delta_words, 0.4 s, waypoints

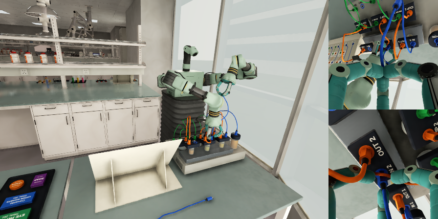R 309 475 878, 6 99 10, 60 -12 79, 26, tips 0 -22 133, 18 10 133, -17 10 133. L 381 245 1009, -36 90 -23, 76 43 49, 0, tips 0 8 133, 6 -4 133, -6 -4 133. Base. Camera 658, 1 33 94, 100 -4 0

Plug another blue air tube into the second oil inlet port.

R up 60 near 10 tipaway 1 close 1t500500500i499499500m501500500 L down 1 away 1 tipaway 0 open 14t500483486i478513477m521513477 B500500500
